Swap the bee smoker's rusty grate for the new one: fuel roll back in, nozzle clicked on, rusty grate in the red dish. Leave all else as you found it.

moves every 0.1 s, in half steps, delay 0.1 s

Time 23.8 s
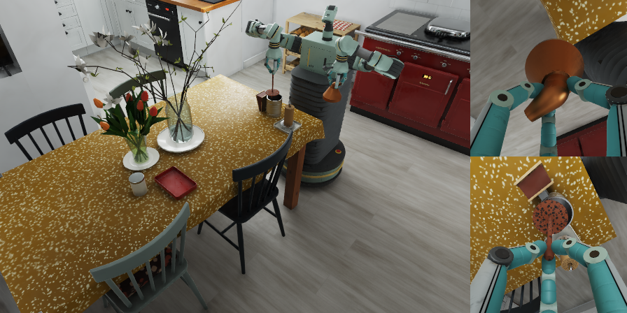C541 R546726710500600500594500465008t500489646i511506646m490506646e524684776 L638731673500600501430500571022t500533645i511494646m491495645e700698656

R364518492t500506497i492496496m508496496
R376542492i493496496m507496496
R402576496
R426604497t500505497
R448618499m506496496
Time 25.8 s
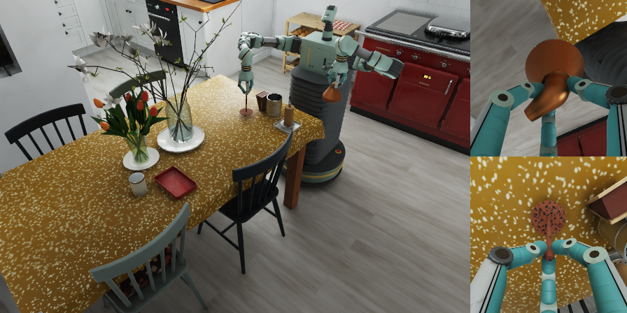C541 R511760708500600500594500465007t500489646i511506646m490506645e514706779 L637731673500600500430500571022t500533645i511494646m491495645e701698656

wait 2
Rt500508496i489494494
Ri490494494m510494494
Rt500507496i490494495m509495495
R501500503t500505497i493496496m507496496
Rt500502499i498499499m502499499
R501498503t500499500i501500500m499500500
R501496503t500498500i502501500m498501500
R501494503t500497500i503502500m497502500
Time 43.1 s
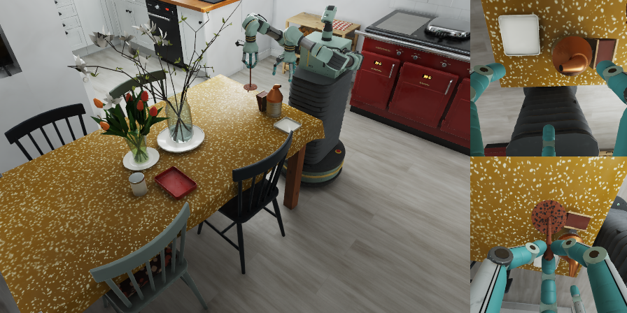C541 R520715715500600500593500538007t500488646i510506645m490505645e527674784 L573727700493600495401494511118t500570647i557467646m443467646e636693668

R574442563500566500500i489494493m511494493e501478542 L587478452502380518500
R574448563500566500500 L587478452504382519500e587502459
R575458561501568498500 L588478450507382522500e594498463
R575464561501568498500 L588476450509382523500e599494469
R573472560501564498500t500511494i487493492m513493492 L588478450510382525500e601498473
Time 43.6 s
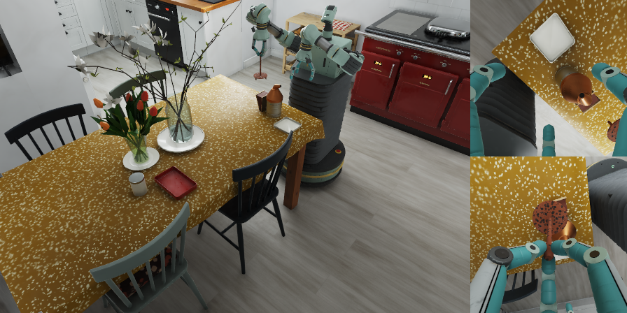C541 R536703728499600499599500489007t500489646i510506645m490506645e527670794 L592723689486598488431482430115t500566647i557467646m443467646e655693659

R568476557500560500500 L587478452511384527500e600500479
R558482550500554500500i487492492m513492492 L587476452513384528500e604498484
R548488544501546498500m514492492 L587476452515384529500e601506488
R536492533501534498500t500512494i486492492 L585478451518384531500e605506493
R526496522501524498500 L585478451519386534500
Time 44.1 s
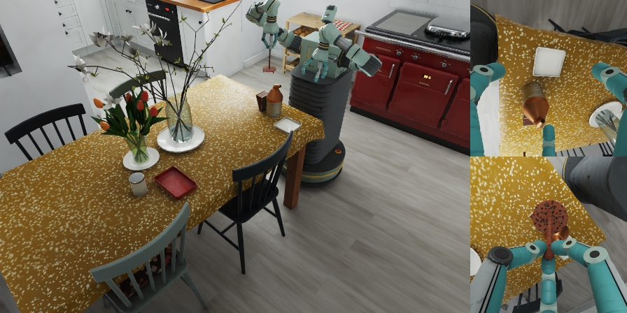C541 R549700739499600500586500450007t500489646i510506645m490506645e526670799 L610718677478596481514484402115t500566647i557467646m443467646e678694656

R516496513 L587478452520388535500e604512502
L584478452520390535500e598518504
R502498504500502500500t500510494i487492492m512492492 L578480458521402533500e588518508
Rt500510495i488493493m512493493 L566482465519416529500e577516510
Rt500509495i489493493m511493493 L548484474513438523500e556510510
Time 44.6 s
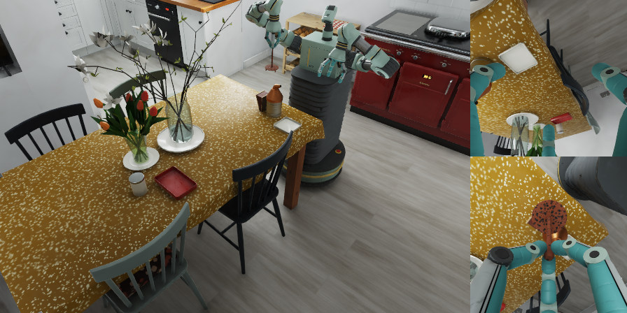C541 R552699741500600500582500443007t500489646i510506645m490506645e526670800 L628714666471593475581510443115t500566647i557467646m443467646e699697656

L532490485509456515500e536506507
L516494494504476508500
Rt500510495i488493493m512493493
hold
hold
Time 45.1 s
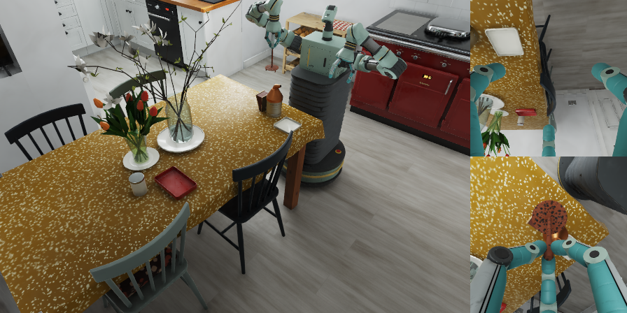C541 R551699741500600500582500443007t500489646i510506645m490506645e526670800 L633713663469591473592521466115t500566647i557467646m443467646e704698657

hold
hold
L498496503
R499498504
hold
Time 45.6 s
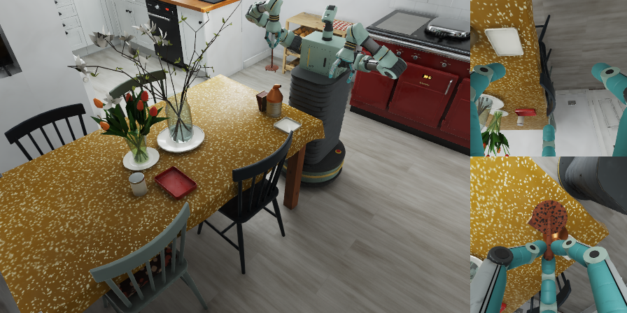C541 R551699741500600500582500443007t500489646i510506645m490506645e526670800 L633713663469591473592521466115t500566647i557467646m443467646e704698657

L499498504
hold
hold
hold
B500502500
B500506499
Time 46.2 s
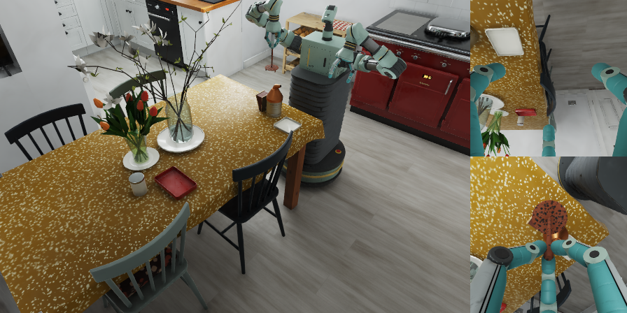C541 R551700741500600500582500443007t500489646i510506645m490506645e526670800 L633713663469591473592521466115t500566647i557467646m443467646e704698657

B500513498
B500521496
B500529495
B501536493
B501543492
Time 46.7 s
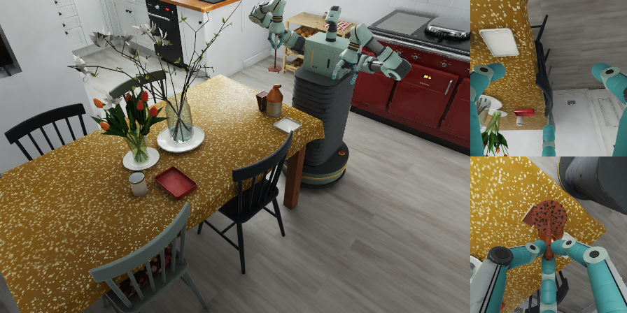C541 R559700736500600500581500442007t500489646i510506645m490506645e535670794 L639712656469591473591520465115t500566647i557467646m443467646e711698649

B501549491
B500554490
B501558489
B501563489
B501566488
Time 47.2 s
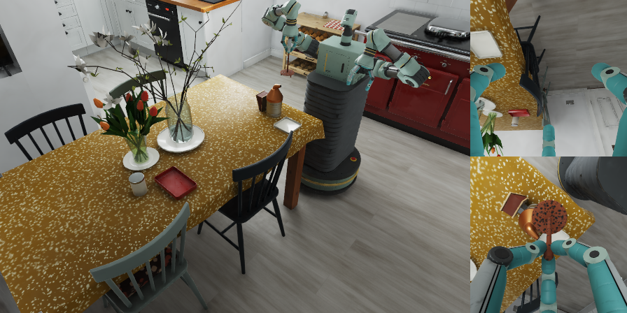C541 R578699720500600500579500439007t500489646i510506645m490506645e556670779 L656712638468591474590521462115t500566647i557467646m443467646e727698628

B501569487
B501571487
B501573487
B501573487
B502573486
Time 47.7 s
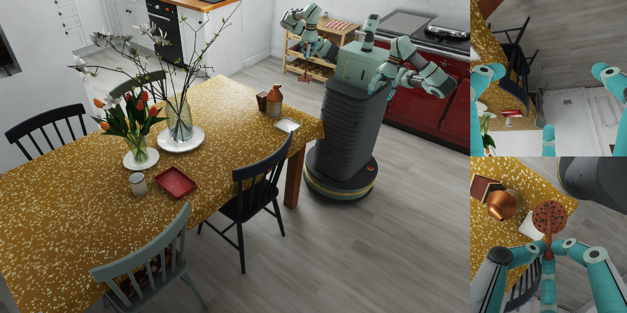C541 R603699699500600500576500435007t500489646i510506645m490506645e583670759 L676713613467591476588521457115t500566647i557467646m443467646e747698600

B502572487
B501570487
B501566488
B501563488
B501559489
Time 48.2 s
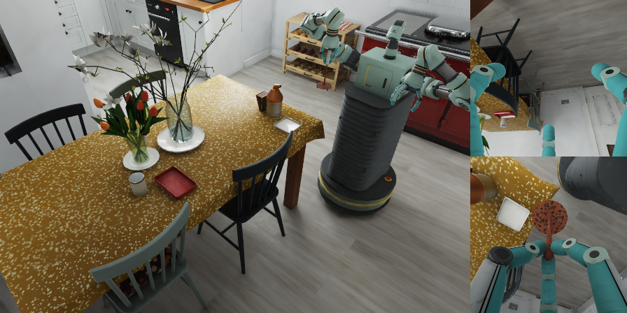C541 R626699677500600500573500432007t500489646i510506645m490506645e608670739 L695713588466591478586521454115t500566647i557467646m443467646e764698572

B501555490
B501549491
B500543492
B500536493
B500530495
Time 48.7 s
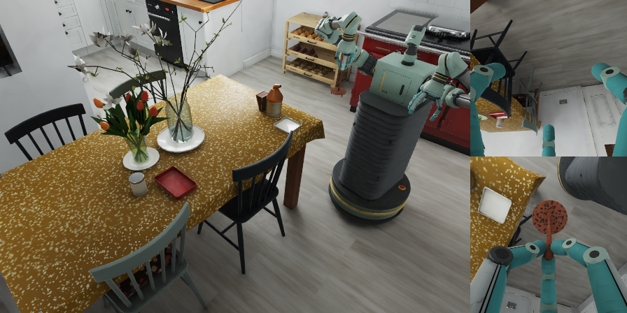C541 R641699661500600500571500429007t500489646i510506645m490506645e625670724 L707713570465591479585521451115t500566647i557467646m443467646e776698553

B500522496
B500515497
B500507499
B501503500
B504501500
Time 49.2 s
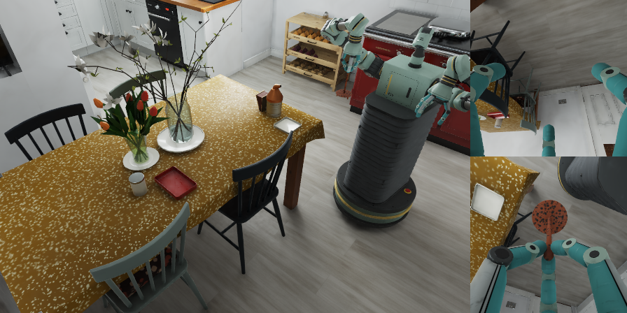C541 R645699657500600500570500429007t500489646i510506645m490506645e630670720 L710713566465591479584521450115t500566647i557467646m443467646e779698547

B508502499
B512504499
B515506499
B519507498
B522508498
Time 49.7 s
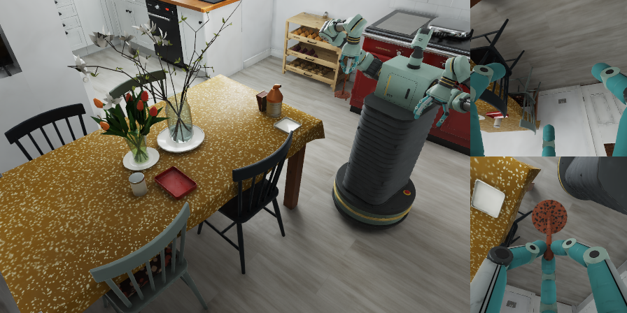C541 R641700652500600500570500429007t500489646i510506645m490506645e626670714 L706713560465591479584521450115t500566647i557467646m443467646e775698541

B526510497
B529511497
B532512497
B535513497
B539514497
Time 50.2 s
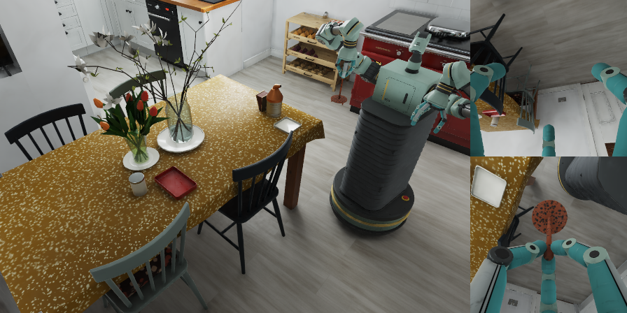C541 R632699639500600500569500428007t500489646i510506645m490506645e619670701 L697713547465591479583521449115t500566647i557467646m443467646e766698527

B542515496
B545516496
B547518496
B550519496
B552519495
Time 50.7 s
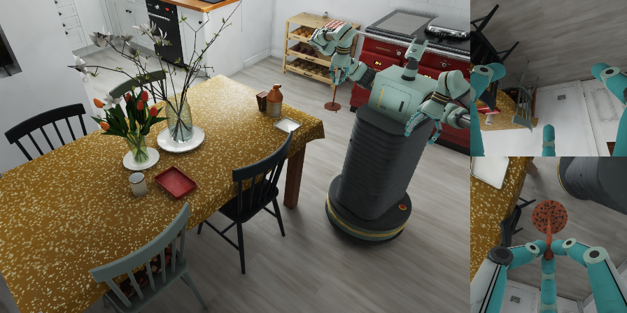C541 R619700619500600500568500427007t500489646i510506645m490506645e606670682 L682713526464591480583521448115t500566647i557467646m443467646e751698505

B554520495
B556521495
B558521495
B560521494
B562522494
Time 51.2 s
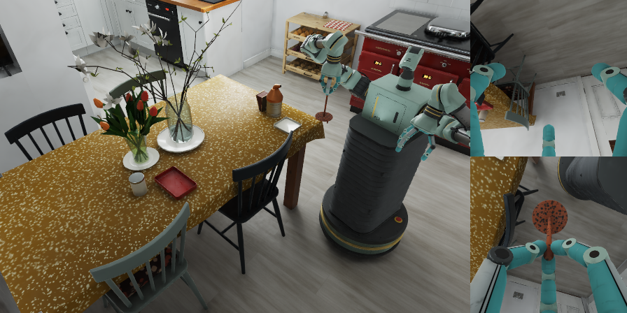C541 R602699595500600500567500426007t500489646i510506645m490506645e590670658 L664713501464591480582521446115t500566647i557467646m443467646e732698479

B563523494
B564524495
B564524495
B565524494
B565523494
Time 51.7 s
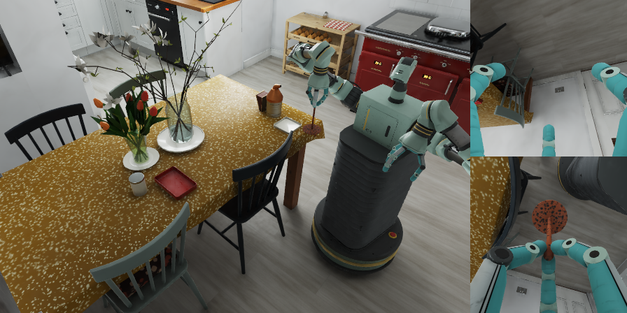C541 R583699568500600500565500424007t500489646i510506645m490506645e572670631 L642713472464591481581521445115t500566647i557467646m443467646e710698449

B566524494
B565524494
B565524494
B565523494
B565524494
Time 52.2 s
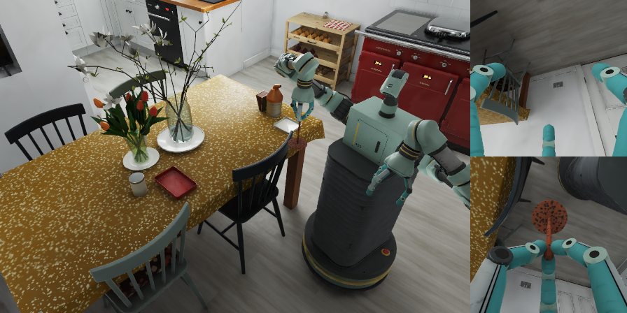C541 R562699541500600500564500423007t500489646i510506645m490506645e553670604 L619713444463591482579521443115t500566647i557467646m443467646e687698419

B563523494
B562523495
B561522495
B560522495
B558521494
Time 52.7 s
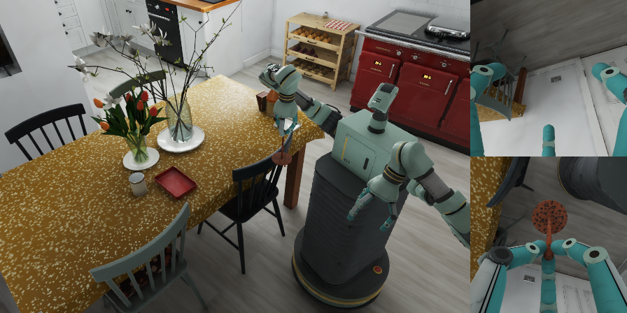C541 R542699516500600500562500422007t500489646i510506645m490506645e534670579 L597713418463591483578521441115t500566647i557467646m443467646e664698391

B556520495
B553520495
B551519496
B549518495
B547517496
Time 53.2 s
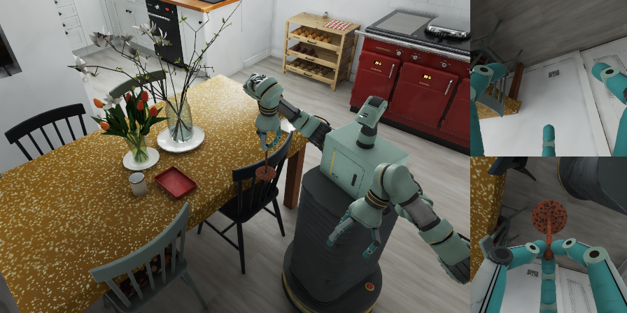C541 R524699494500600500561500421007t500489646i510506645m490506645e517670558 L578713395463591483577521440115t500566647i557467646m443467646e644698368

B544516496
B541515496
B538514496
B535513497
B531512498
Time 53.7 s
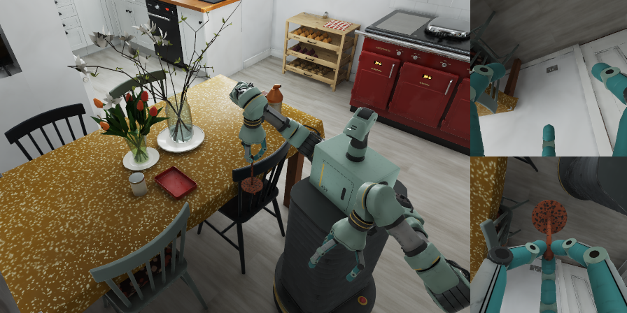C541 R510700478500600500560500420007t500489646i510506645m490506645e505670542 L563713378462591484576521439115t500566647i557467646m443467646e629698350

B528510498
B525509498
B522508498
B517507498
B514505498
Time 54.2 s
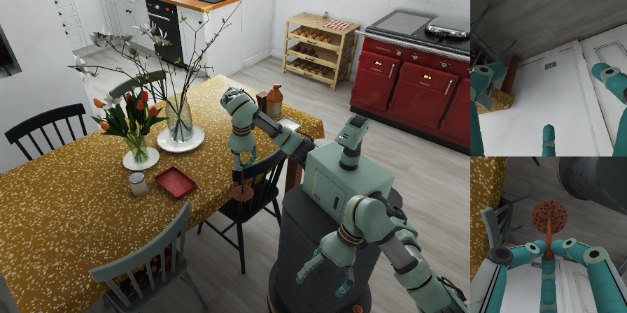C541 R502700468500600500559500419007t500489646i510506645m490506645e497670532 L554713368462591484576521438115t500566647i557467646m443467646e620698340

B510504499
B507502500
hold
hold
hold
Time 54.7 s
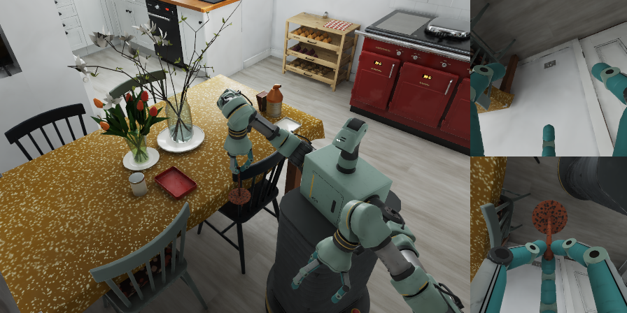C541 R500699466500600500559500419007t500489646i510506645m490506645e495670530 L552713366462591484576521438115t500566647i557467646m443467646e618698337

hold
hold
hold
R490500512
R478502526
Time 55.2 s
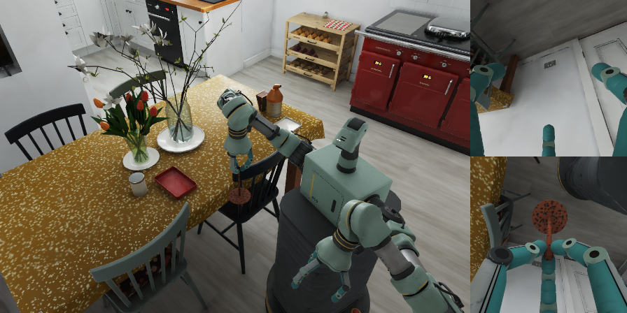C541 R500700467500600500559500419007t500489646i510506645m490506645e495670530 L552713366462591484576521438115t500566647i557467646m443467646e617698338

R454508551
R437512571
R418516588
R409518595
R405520598
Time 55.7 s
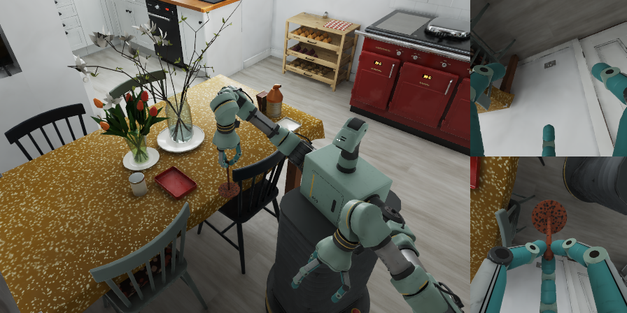C541 R486703481500600500559500419007t500488646i510506645m490506645e496674544 L552713366462591484576521438115t500566647i557467646m443467646e617698338

R405520598
R406518599
R406518599
R406518599
R406520596
